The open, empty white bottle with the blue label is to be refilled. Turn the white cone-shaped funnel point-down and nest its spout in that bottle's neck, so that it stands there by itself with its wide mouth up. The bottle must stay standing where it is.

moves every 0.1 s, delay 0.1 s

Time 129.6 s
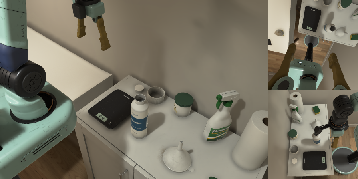C543 R472594402500600500576500435100e444531359

hold
R500502500
R500507500e500507500
R500513500e500514500
R500519500e500519500
R500524500e500520500
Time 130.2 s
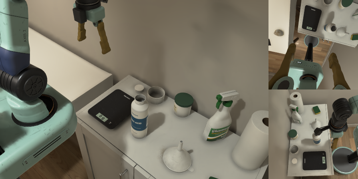C543 R472600402500600500576500435100e444536359

R500526500e500521500
R500523500e500521500
R500520500e500521500
R500520500e500521500
R500521500e500521500
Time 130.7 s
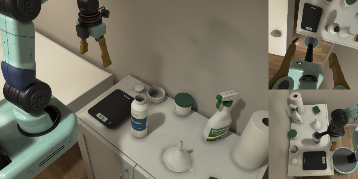C543 R472612402500600500576500435100e444547359

R501521499e500521500
R501520499e500521500
R500519500e500521500
R500520500e500521500
R500521500e500521500
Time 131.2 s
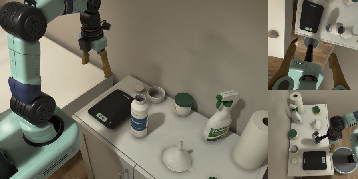C543 R472623402500600500576500435100e444558359

R500521500e500521500
R500519500e500521500
R500514500e500521499
R500508500e500514499
hold
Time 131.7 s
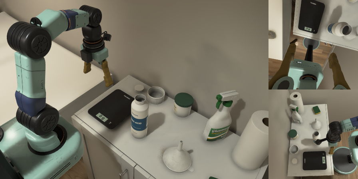C543 R472632402500600500576500435100e444569359

hold
hold
hold
R504501497502505503500
R509503495504510507500
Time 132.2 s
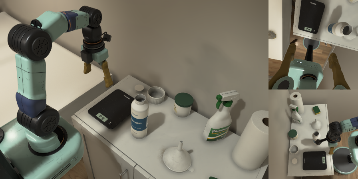C543 R472632402500600500575501434100e444568359

R515505492506516511500
R519506490508520514500
R523508487510524516500
R526509486512527517500
R527510485513528516500
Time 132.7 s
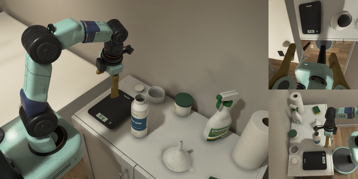C543 R481635397478596519545527415100e451569358

R527510485514528516500
R527511484514528516500
R528511484515529515500
R528511483515529514500
R527511483516528513500
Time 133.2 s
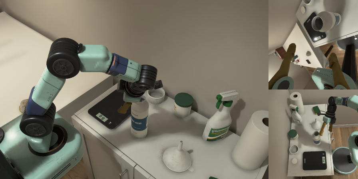C543 R496640389472577558486556418100e465574352

R527511483517528513500
R527512483517528513500
R527512483517528513500
R527512483518528513500
R527512482518528513500
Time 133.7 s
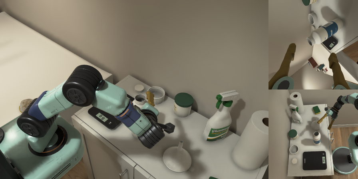C543 R512647378498544590434567465100e477586336

R527513482518527513500
R527515482518527513500
R528517483518527514500
R527519483518527515500
R527521484519527515500
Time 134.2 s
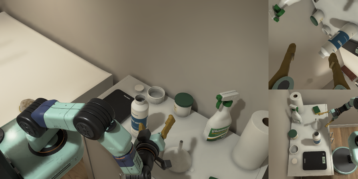C543 R527655368537517592416549525100e483600326

R526524485519527516500
R525526487518525516500
R522527490517523515500
R519526493515520514500
R514522496511516512500
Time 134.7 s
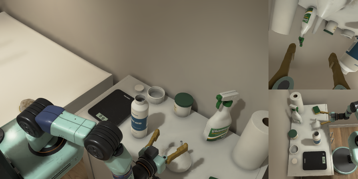C543 R539666361568504573427515567100e486613324

R509517498508511509500
R504509500504506505500
R501503501
hold
R500500500500500500500
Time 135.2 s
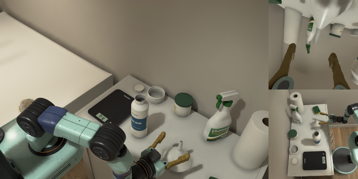C543 R542672360577505563437500577100e488619327

R501501501500500500460
R504506504500500500460
R507513507500500500460
R511520511
R514523513
R515522514500500501460
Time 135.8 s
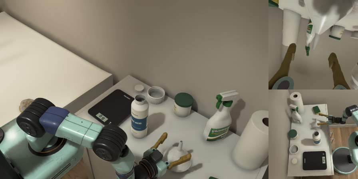C543 R545677363577505564436500577092e489625329

R514518513500500501482
R512513510
R509508507
R505504503
hold
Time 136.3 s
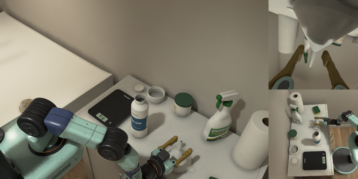C543 R552686369577505564436500577050e490635336

hold
R500500500
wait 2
R500500500500500500460
R500500500500500500460
R500500500500500500460
hold
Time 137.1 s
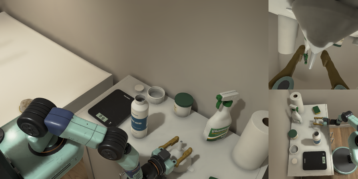C543 R552686369577505564436500577044e490635336

R500500500500500500473
hold
hold
hold
hold
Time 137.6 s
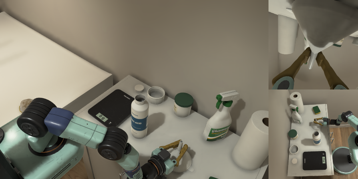C543 R552686369577505564436500577009e490635336

hold
R500495501498500498500
R500487502496498495500
R499479504492496491500
R497474506487494485500
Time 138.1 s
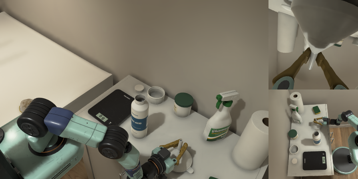C543 R552684370577505564436504576007e490633336

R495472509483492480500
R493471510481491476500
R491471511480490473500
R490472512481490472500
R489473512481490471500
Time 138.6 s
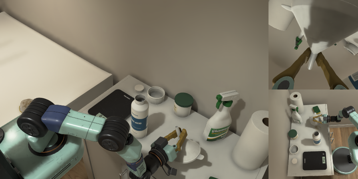C543 R549669374568499574436550559007e491622335

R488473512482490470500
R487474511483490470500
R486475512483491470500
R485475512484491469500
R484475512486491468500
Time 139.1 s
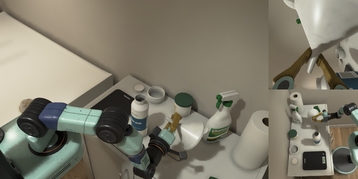C543 R543655381552494585469592525003e490613336

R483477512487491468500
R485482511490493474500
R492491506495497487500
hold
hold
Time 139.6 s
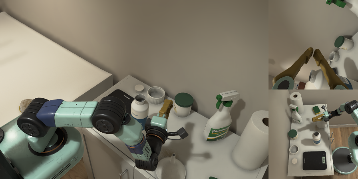C543 R535645386537492592513599504003e489606337

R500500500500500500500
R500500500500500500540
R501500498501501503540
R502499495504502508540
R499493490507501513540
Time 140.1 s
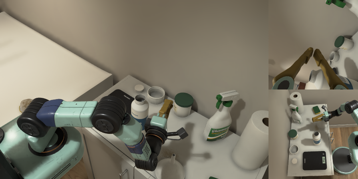C543 R536645386538492592510599505009e489605337

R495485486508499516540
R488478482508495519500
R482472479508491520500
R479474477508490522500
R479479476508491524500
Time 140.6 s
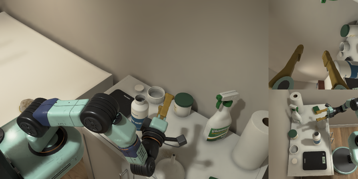C543 R530634377534491593476596518060e484598332

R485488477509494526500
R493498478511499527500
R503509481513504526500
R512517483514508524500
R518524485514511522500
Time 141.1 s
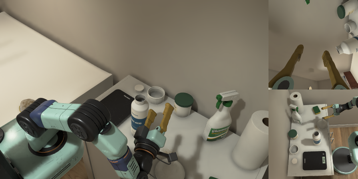C543 R526633365537489592436569534060e480596325

R521529487513514520500
R521534489512515519500
R520537490511516518500
R518540490509516516500
R515543490508515516500
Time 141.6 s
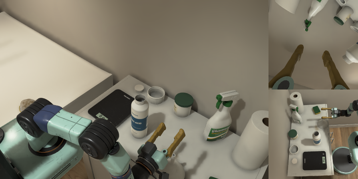C543 R538652358566486574431530566060e485612322

R512544491507514515500
R510544493505514515500
R507542495504512514500
R504539496503510512500
R503534498502509509500
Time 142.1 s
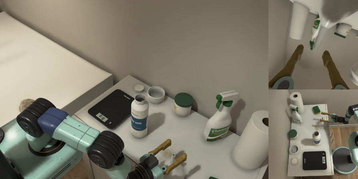C543 R542675354583498556444506583060e487625324

R503528499501507507500
R503523501500505506500
R504517502500503504500
R503510502500502502500
R501504501
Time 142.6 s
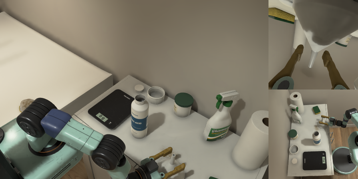C543 R544686355587504549451500587060e488632328

hold
hold
R500500500500500501460
R500500500500500501460
R500500500500500500460
hold
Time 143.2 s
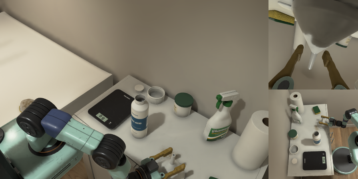C543 R544686355587506549451500587053e488632328

R500500500500500500463
hold
hold
hold
hold
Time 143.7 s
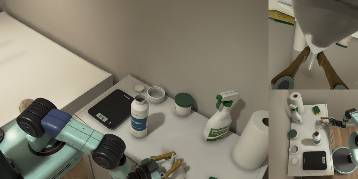C543 R544686355587506549451500587018e488632328

hold
hold
R501495501
R501489502500499500500
R503484507500495500500
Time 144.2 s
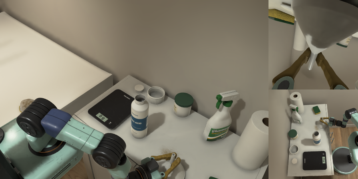C543 R544685355587506549451500587006e488631328

R506482514500490500500
R509483520500488499500
R511485525500488499500
R511489524500491500500
R509492519500495500500
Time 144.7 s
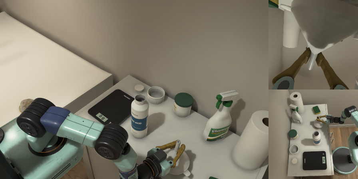C543 R548676365577505564436500577006e490624331

R506496512
hold
R500500500
hold
hold
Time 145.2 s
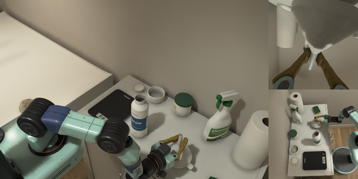C543 R551675369575505566434500575006e491623334

R500494501498499498500
R499486502496497495500
R497480505491495489500
R495478507487494484500
R493477510483492478500
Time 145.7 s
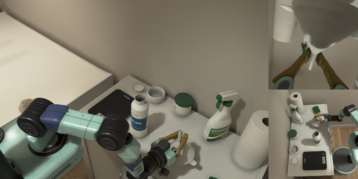C543 R550669370572504569431515571006e491619334

R491477512481491474500
R490478512481491472500
R489478512481491472500
R488479512481491471500
R487480512482491470500
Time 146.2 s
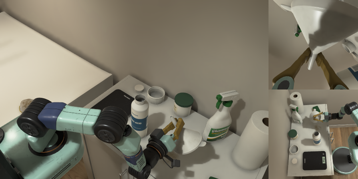C543 R544656377559497580446572543006e490611335

R486481512484491469500
R486481513484491469500
R485481513485492469500
R484482513486492468500
R484482513487492468500
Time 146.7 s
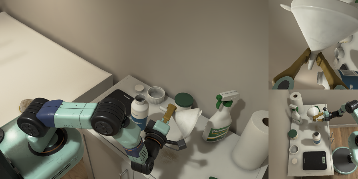C543 R536646384543492590493599512006e488605336

R483483514488491468500
R482483514489491467500
R482484514490492467500
R481485515491492467500
R480487516492492466500
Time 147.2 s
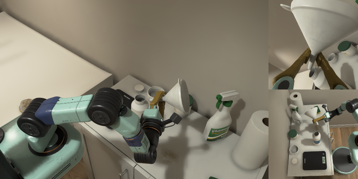C543 R527637391524491597550586495006e486598339

R480490516493492466500
R480493516494491466500
R480497516495491465500
R480500515496492465500
R482504513498493468500
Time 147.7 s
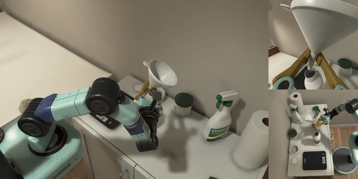C543 R517634399506493600590545498006e486596343

R484506511500494471500
R488506509500495476500
R491506506500496482500
R495504503500497489500
hold
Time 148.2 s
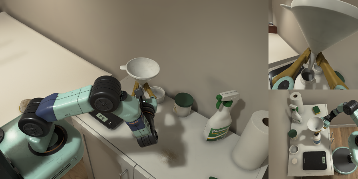C543 R510637404493494600600502507006e487597346

hold
R500504500
R500509501
R500514502
R500516502
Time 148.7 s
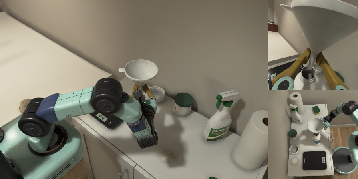C543 R510639404492494600600500508006e487599347

R500516501
R500513501
R500510500
R500507500
R500504500
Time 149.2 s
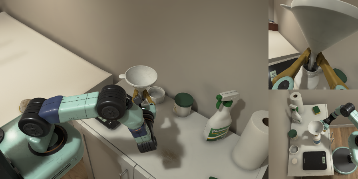C543 R510647405492494600600500508006e490606347

hold
R500500500
hold
R500500500500500500540
R500500500500500500540
R500500500500500500540
R500500500500500500540
R500500500500500500540
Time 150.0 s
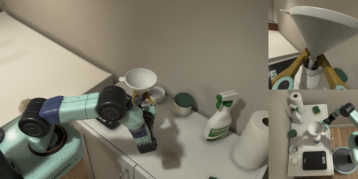C543 R510647405492494600600500508025e490606347

hold
hold
hold
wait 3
R500501499499500499500
R500502499498500499500
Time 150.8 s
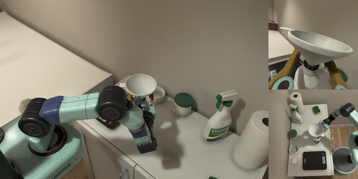C543 R510647405492494600600500508065e490606347

R500503499497500499500
R500504500
R500505500
R500507500
R501508500
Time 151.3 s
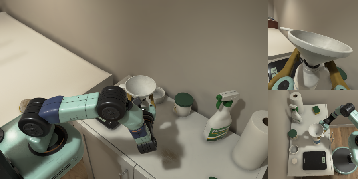C543 R510649405492497600600499508065e490606347

R500508500
R500508500
hold
R500502500
hold
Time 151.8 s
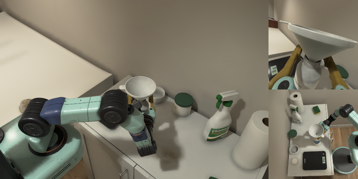C543 R510653405492497600600499508065e491609347

hold
R501500494500500500535
R501500488
R501500482
R502500477
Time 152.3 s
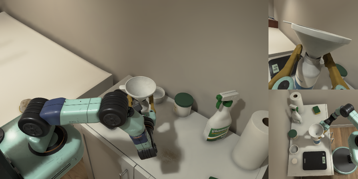C543 R510653401492497600600499508065e491609345

R502500472
R502500468
R503500465
R503499465
R502500471
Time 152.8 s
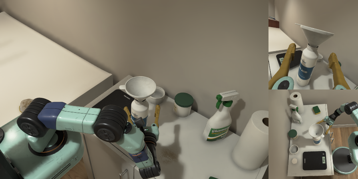C543 R511653385493497600600499507100e490611335

R501500479
R501500489
hold
hold
hold
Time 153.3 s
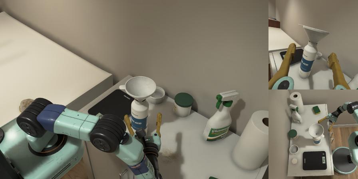C543 R512653377492497600600499508100e488613329

hold
hold
hold
hold
hold
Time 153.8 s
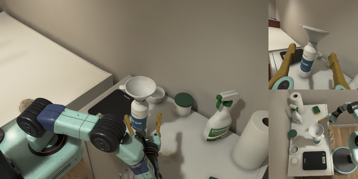C543 R512653377492497600600499508100e488613329

hold
hold
hold
hold
hold
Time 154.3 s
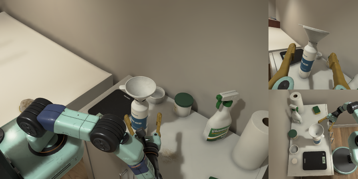C543 R512653377492497600600499508100e488613329

done
